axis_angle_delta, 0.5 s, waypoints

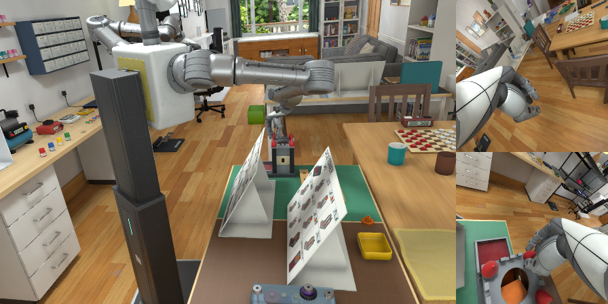R 556 -112 174, -1 -4 -100, 7 100 -4, 14, tips 16 35 134, 25 66 135, 4 65 135, -11 46 60. L 499 398 489, 0 0 -100, -100 10 0, 12, tips 16 -37 134, 26 -65 136, 7 -65 135, -11 -44 71. Base. Camera -540 -1134 769, 57 72 -40, 76 -65 -8

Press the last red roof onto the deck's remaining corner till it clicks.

right position: -0.1 0.0 -1.4; rotation: 0.03 1.00 0.01 0.5; gripper: 0.0; thumb: 0.5 3.7 -1.8; index: -0.3 -2.0 -0.8; middle: 0.1 -1.7 -0.9; ring: 0.0 0.0 0.0
left position: 0.0 0.0 0.0; gripper: 1.2; thumb: 0.0 0.0 0.0; middle: 0.0 0.0 0.0; ring: 0.0 0.0 0.0
base: 0.0 0.0 0.0
